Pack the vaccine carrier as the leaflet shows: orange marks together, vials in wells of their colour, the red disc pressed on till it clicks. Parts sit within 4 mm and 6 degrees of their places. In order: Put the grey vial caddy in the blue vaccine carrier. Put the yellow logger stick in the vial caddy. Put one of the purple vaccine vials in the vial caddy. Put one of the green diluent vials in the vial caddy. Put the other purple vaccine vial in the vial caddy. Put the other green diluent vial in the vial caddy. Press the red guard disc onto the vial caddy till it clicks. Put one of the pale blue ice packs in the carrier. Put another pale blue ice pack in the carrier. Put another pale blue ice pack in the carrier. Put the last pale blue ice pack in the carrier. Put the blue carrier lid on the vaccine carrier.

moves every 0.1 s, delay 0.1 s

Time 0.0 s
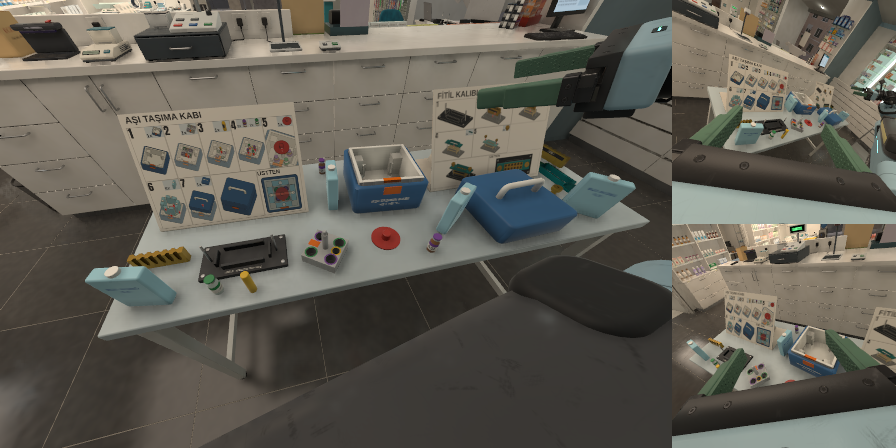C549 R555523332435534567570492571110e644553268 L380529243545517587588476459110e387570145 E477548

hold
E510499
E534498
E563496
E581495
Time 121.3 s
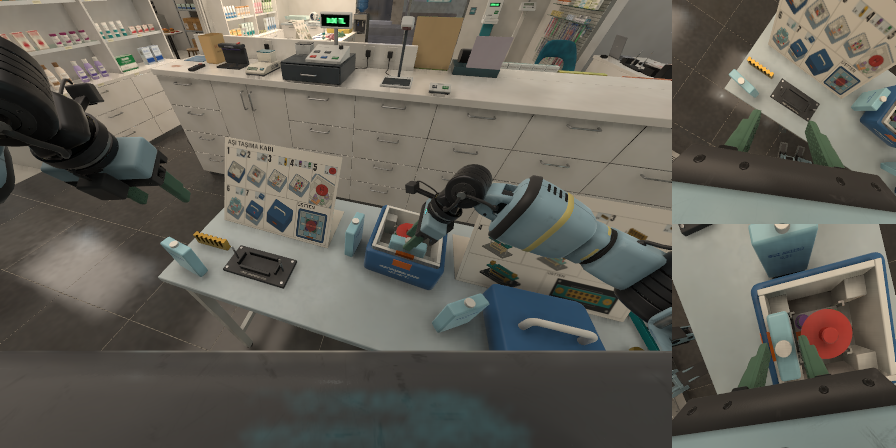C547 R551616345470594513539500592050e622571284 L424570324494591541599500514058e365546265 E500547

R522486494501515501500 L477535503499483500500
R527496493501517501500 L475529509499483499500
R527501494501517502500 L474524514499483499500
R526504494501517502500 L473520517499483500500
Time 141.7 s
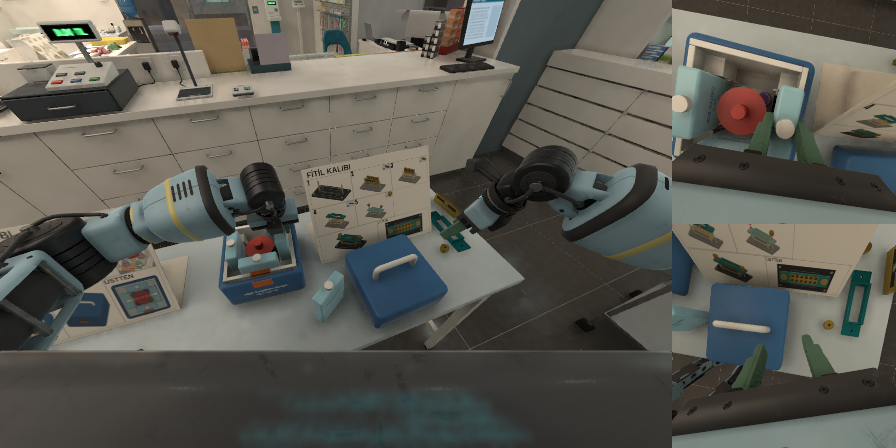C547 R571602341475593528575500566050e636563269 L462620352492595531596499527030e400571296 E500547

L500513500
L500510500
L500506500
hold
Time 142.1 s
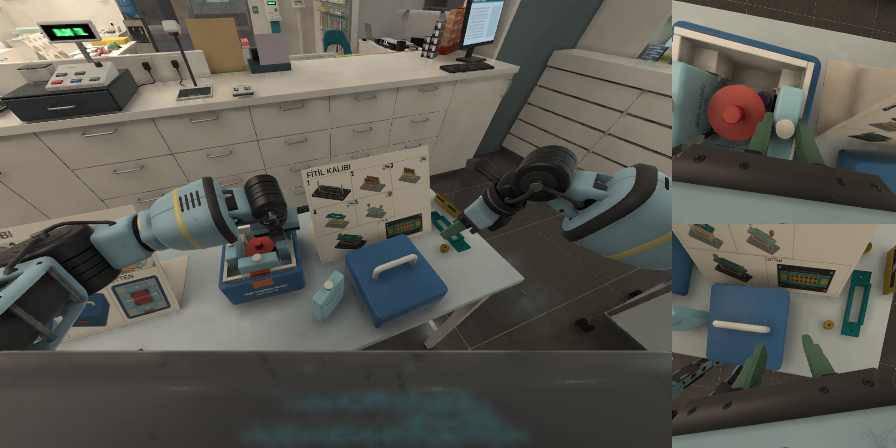C547 R571602341475593528575500566050e636563269 L461625352492595531596499527030e400573295 E500547

hold
L500499500500500500500
hold
hold
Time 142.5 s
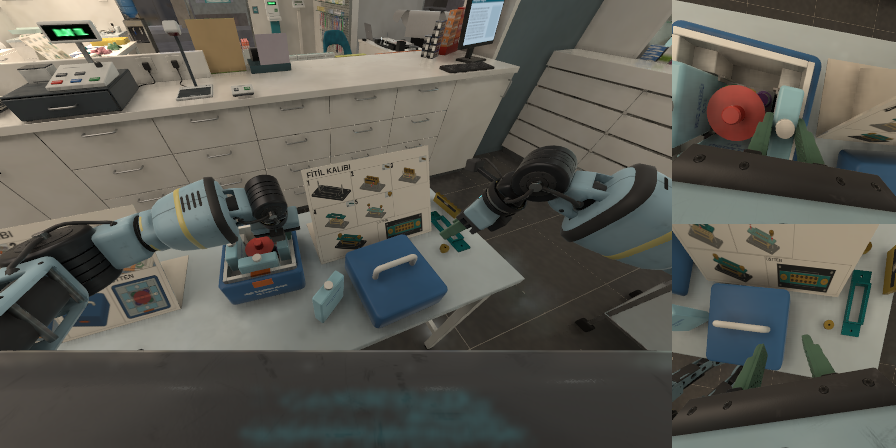C547 R571602341475593528575500566050e636563269 L462625352492595531596499527030e400573295 E500547

hold
L500500500500500500511
hold
hold
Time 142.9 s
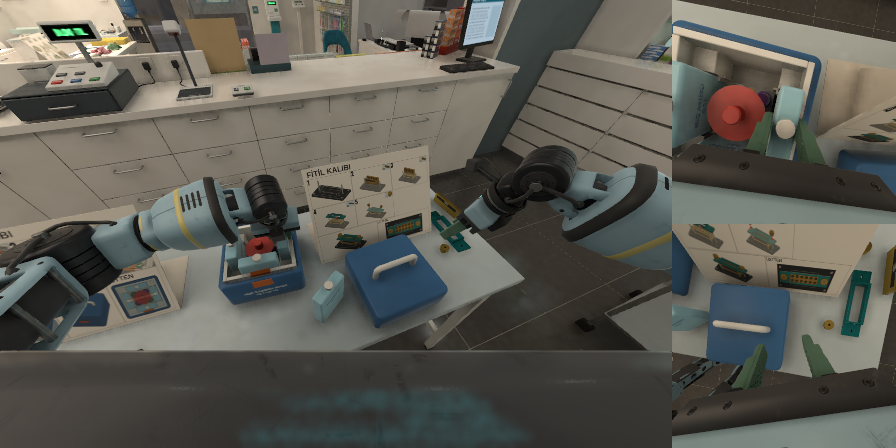C547 R571602341475593528575500566050e636563269 L461625352492595531596499527041e400573295 E500547

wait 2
L500497500
L500491499
L500480500501501500500
L501471500501502500517
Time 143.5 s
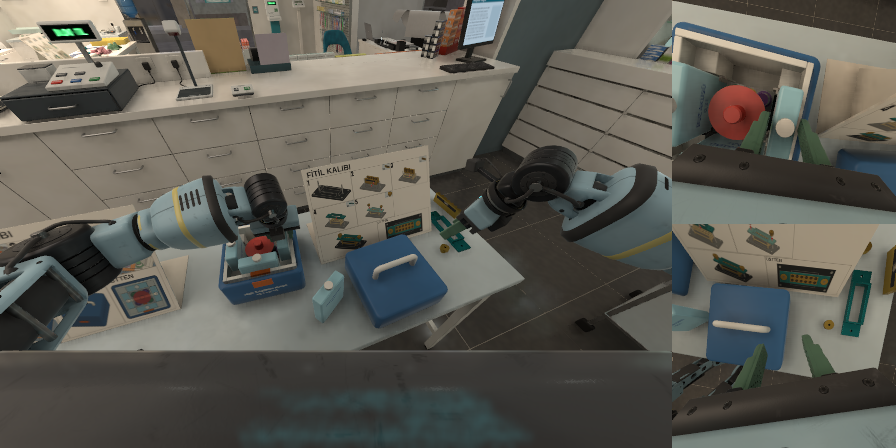C547 R571602341475593528575500566050e636563269 L462622351492595531596499527041e400571296 E500547

L511468502500507500500
L522471504500513501500
L530485498500517501500
L533501487499519500500
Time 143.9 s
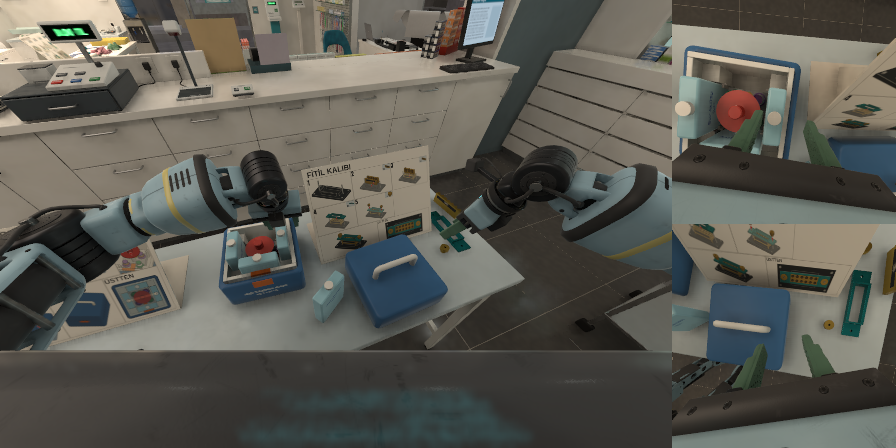C547 R571602341475593528575500566050e636563269 L468610353496594533599500513058e404566300 E500547

L532509476499519500500
L528508471500519500500
L524507468501519500500
L523506467500519500500
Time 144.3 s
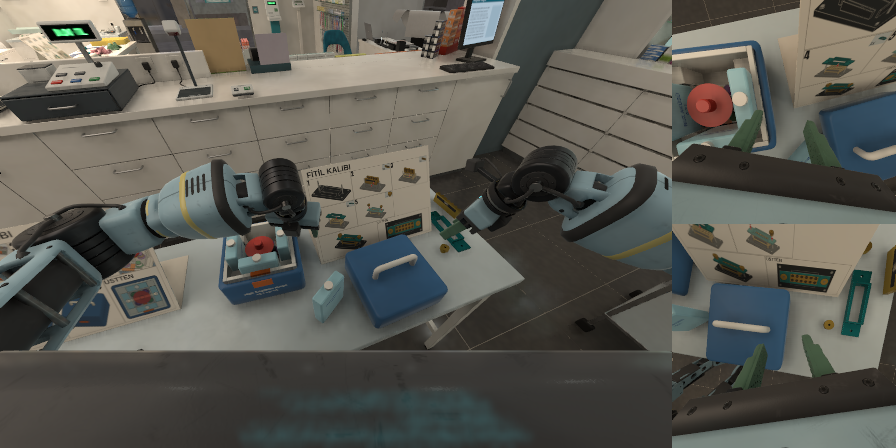C547 R571602341475593528575500566050e636563269 L482613342505595532599500483058e406568300 E500547

L523506466499519500500
L523506464500519500500
L523506461500518500500
L523506460500517500500e510503503
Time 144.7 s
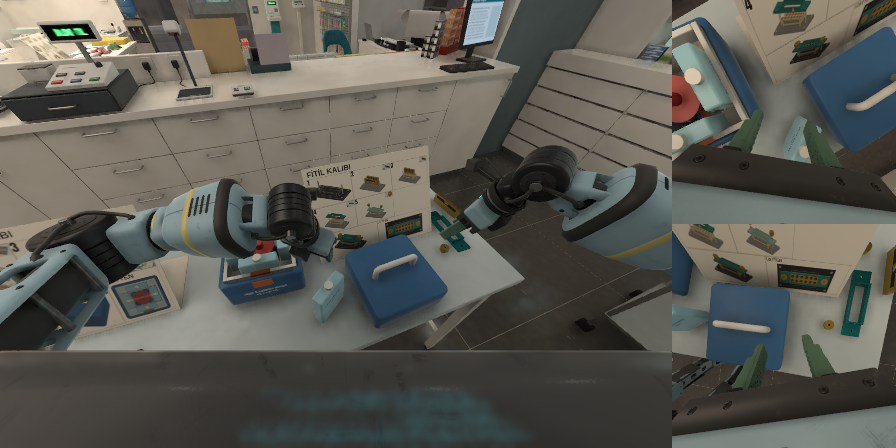C547 R571602341475593528575500566050e636563269 L492615326514595529590500456058e409571300 E500547

L518505468500513500500
L512503478499508500500
L506502488499504500500
hold
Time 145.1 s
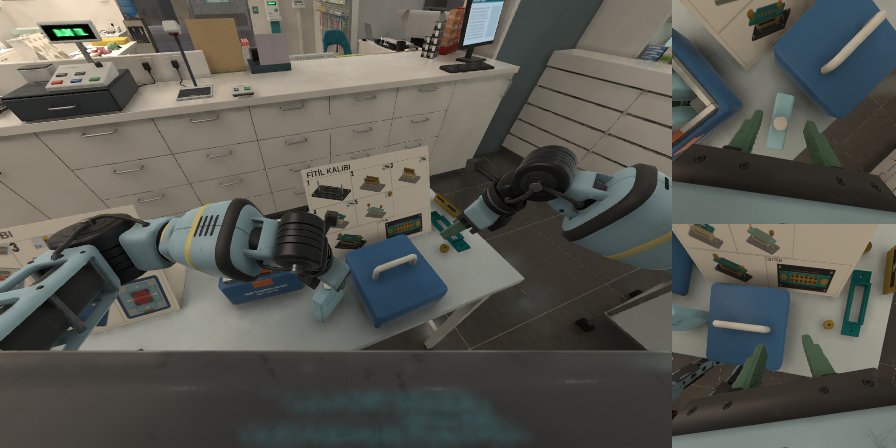C547 R571602341475593528575500566050e636563269 L499617315518595527581501442058e412572301 E500547

hold
L499503501500499500500
L497507502
L495513503499498500500
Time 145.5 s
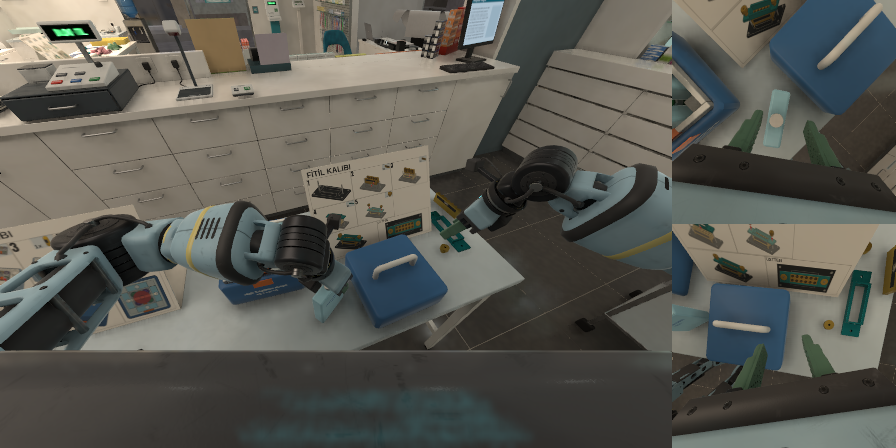C547 R571602341475593528575500566050e636563269 L499618314518595526581501441058e412573301 E500547

L495518503499497499500
L496521502
L498521500
L500516500
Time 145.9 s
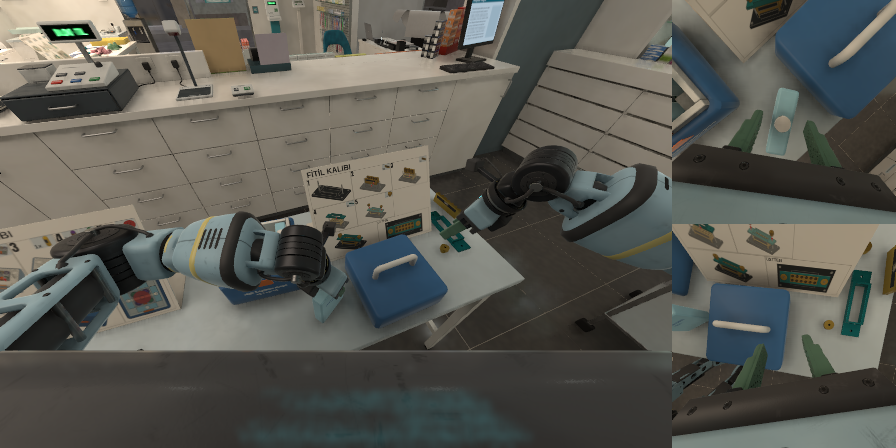C547 R571602341475593528575500566050e636563269 L497626315518595526583499444058e410577298 E500547

L500510500
L500505500
hold
hold
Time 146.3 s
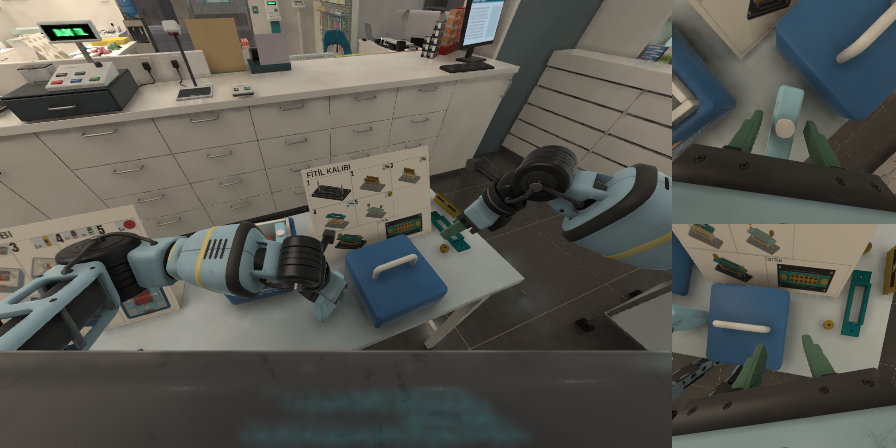C547 R571602341475593528575500566050e636563269 L497630315518595526583499444058e410579298 E500547

L500500500500500500461
hold
hold
hold
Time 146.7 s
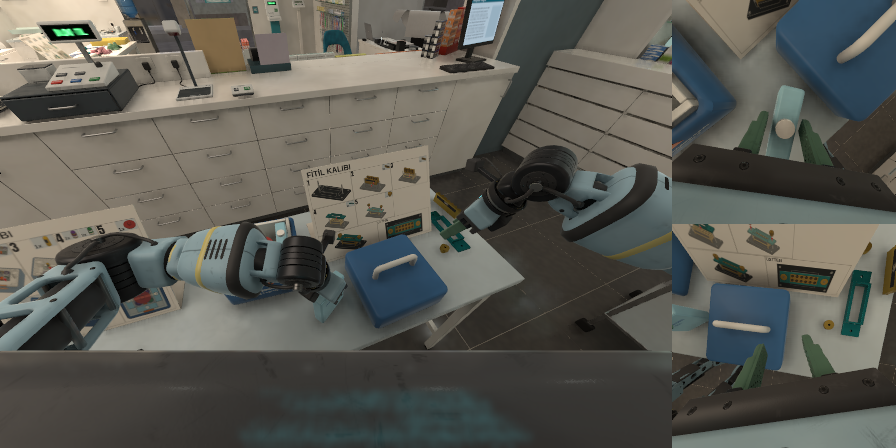C547 R571602341475593528575500566050e636563269 L497630315518595526583499444030e410579298 E500547

hold
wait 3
L500494500
L500487500
L501477500
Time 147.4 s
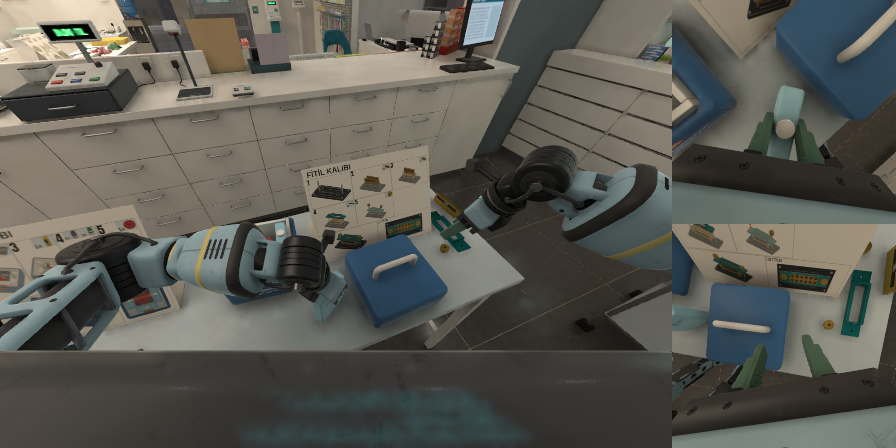C547 R571602341475593528575500566050e636563269 L497629315518595526583499444030e410578298 E500547

L501467500
L500459500500503500500
L499455500500505500500
L496451499501507500500e496470507
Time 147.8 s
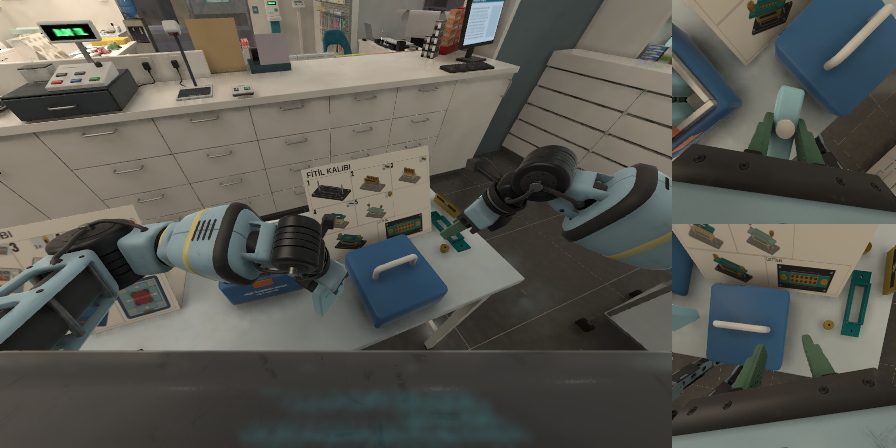C547 R571602341475593528575500566050e636563269 L497614315519595525581499441030e410570301 E500547

L493448499501508500500e492467505
L485450498500509500500e485470500
L475457499500510500500
L463472505500511500500
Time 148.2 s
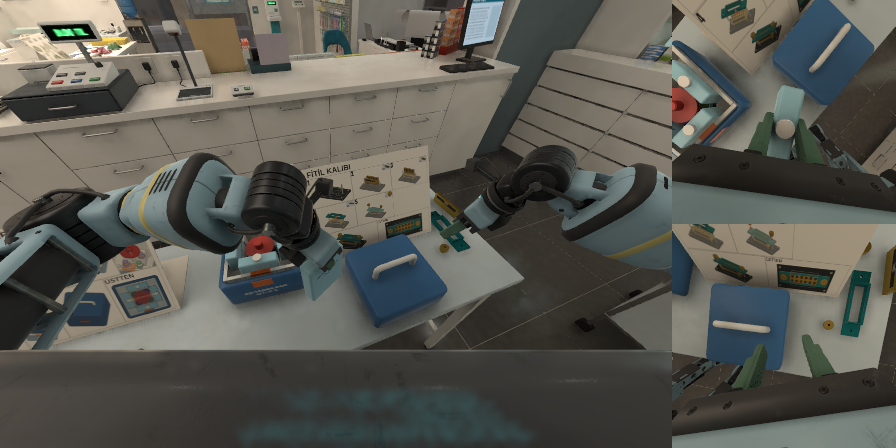C547 R571602341475593528575500566050e636563269 L492592314522595523573499431030e403557301 E500547

L455487512500511500500
L455495523500511500500
L460497533501511500500
L464498539501511500500
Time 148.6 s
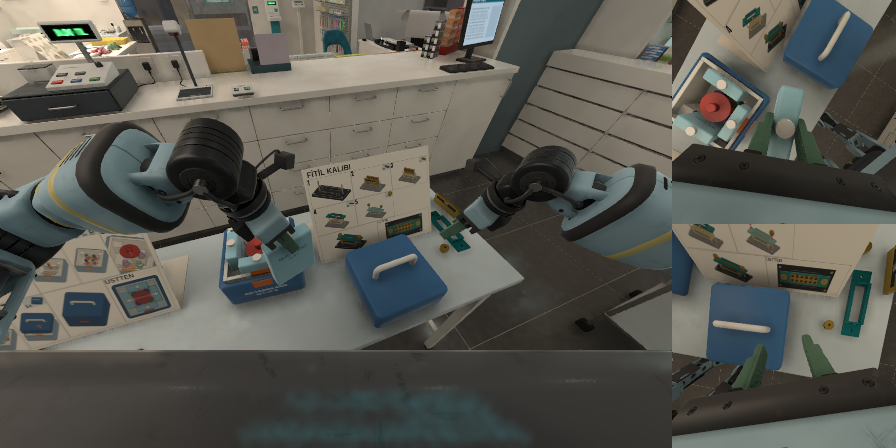C547 R571602341475593528575500566050e636563269 L474587321526595519560500420030e387556291 E500547

L466498541500511500500
L468498542500511500500
L469499543501511500500
L469501543501510500500
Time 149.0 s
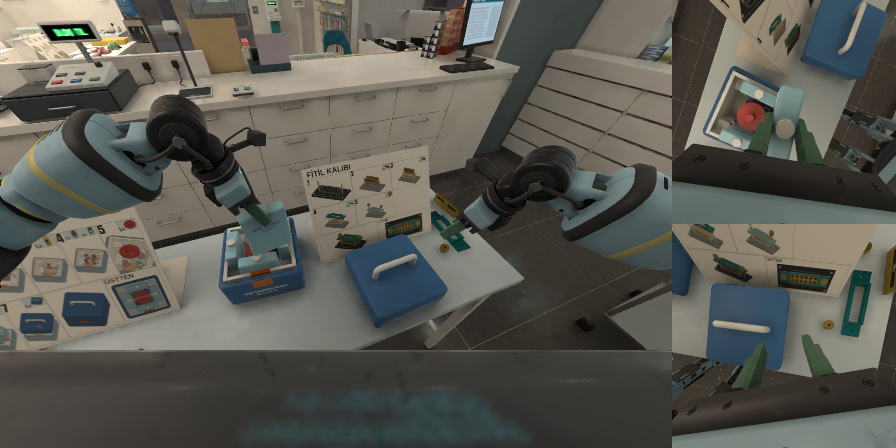C547 R571602341475593528575500566050e636563269 L459586339529595514545499411030e384556288 E500547

L470504542501509500500
L473509539501508500500
L476515534501507500500
L484520524500506501500
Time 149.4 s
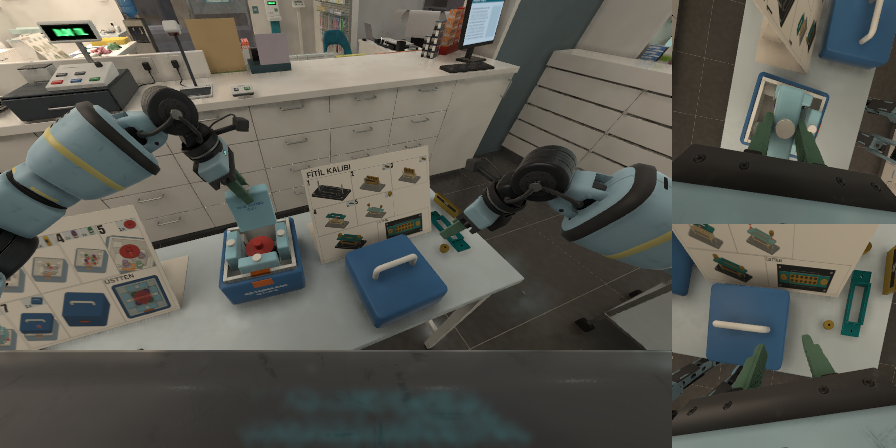C547 R571602341475593528575500566050e636563269 L446590357531594510533499406030e387556291 E500547

L491523513500504501500
L497519505
L499511501
L500504500
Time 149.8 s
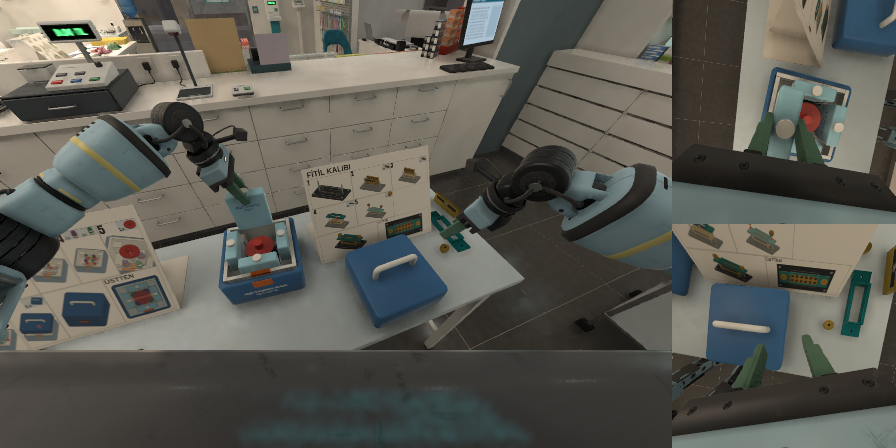C547 R571602341475593528575500566050e636563269 L442598362531595509528500404030e388559291 E500547

hold
hold
hold
L501501500500501500500
L501504500
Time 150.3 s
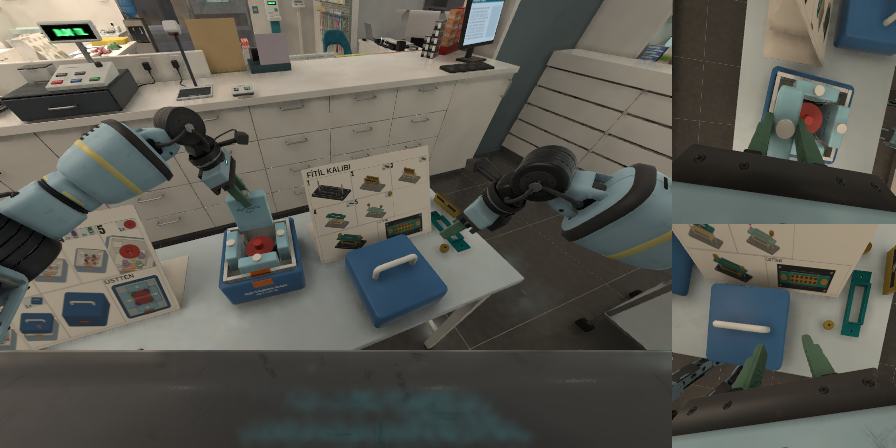C547 R571602341475593528575500566050e636563269 L442599362531595509528500404030e388560291 E500547

L501509500
L501512501
L501513500
L500514500499500499500
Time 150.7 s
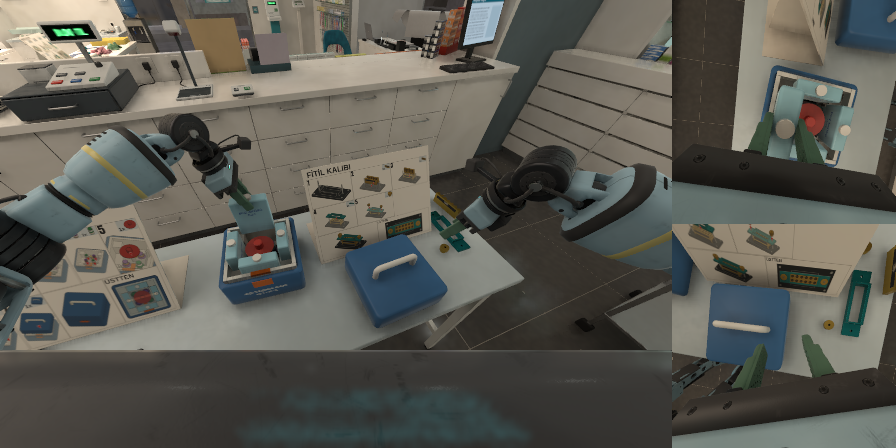C547 R571602341475593528575500566050e636563269 L442604363531595509527500404030e389562291 E500547

L500515500
L500515500500500500500
L500515499
L500515500
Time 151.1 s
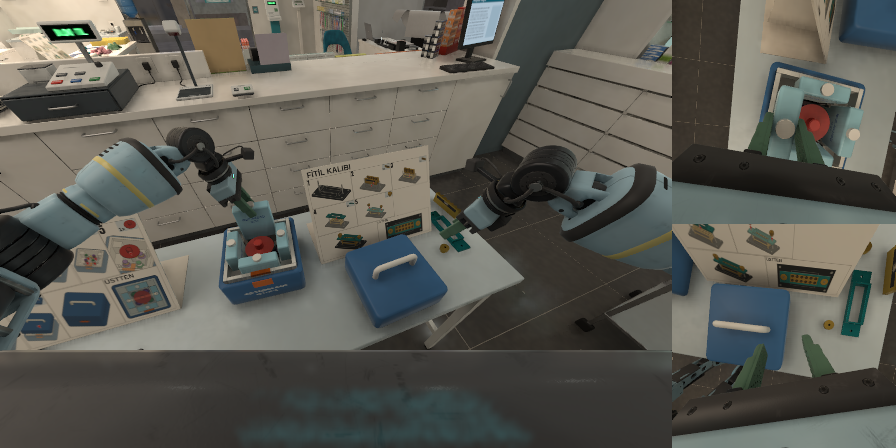C547 R571602341475593528575500566050e636563269 L442611363532595508527499404030e389565291 E500547

L500515500
L500515500
L500515500
L500514500
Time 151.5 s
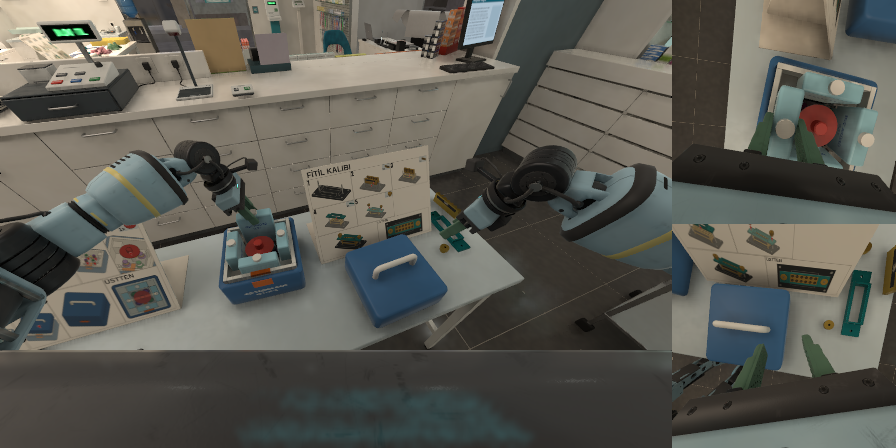C547 R571602341475593528575500566050e636563269 L442618363531595508527499404030e390568290 E500547

L500514499
L500513499
L500509500
L500505500
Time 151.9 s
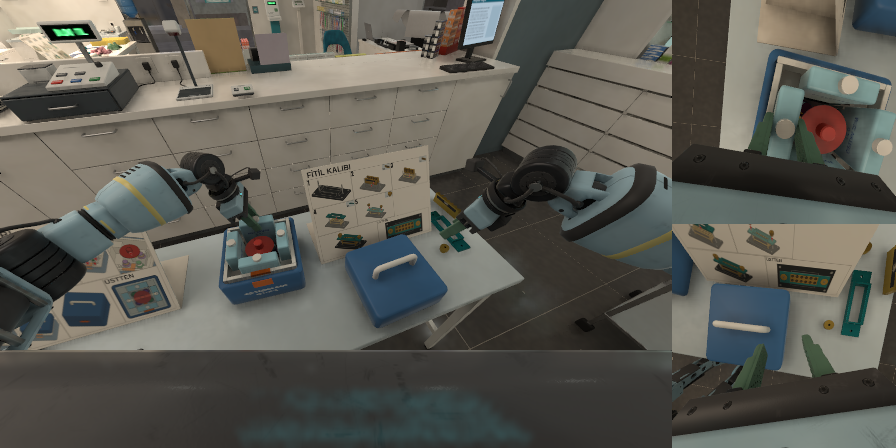C547 R571602341475593528575500566050e636563269 L442625363531595508527499404030e391570290 E500547

L500502500
hold
hold
hold
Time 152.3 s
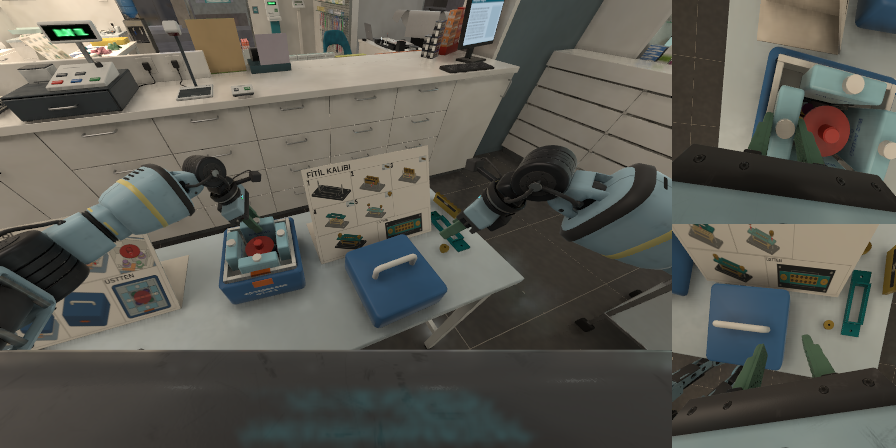C547 R571602341475593528575500566050e636563269 L442625363531595508527499404030e391571290 E500547

L500499500
hold
hold
hold
L500500500500500500511
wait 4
